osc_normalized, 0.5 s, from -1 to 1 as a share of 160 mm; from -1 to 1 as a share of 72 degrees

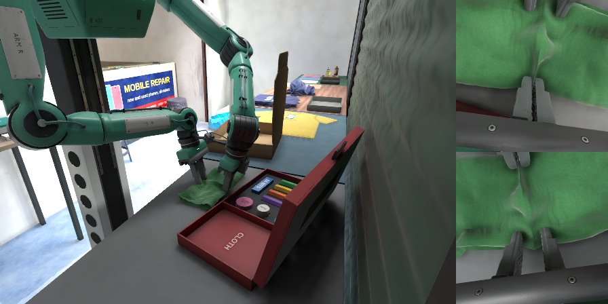R 375 12 22, 27 0 -96, -1 -100 0, 23. L 473 10 20, -25 1 -97, 3 100 1, 3. Base. Camera 779 -627 448, -39 83 -40, 91 42 -1

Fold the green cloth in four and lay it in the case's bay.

[0.053, -0.001, 0.074, 0.000, 0.000, 0.000, 0.13, 0.000, 0.000, 0.000, 0.000, 0.000, 0.000, 0.98, 0.000, 0.000, 0.000]
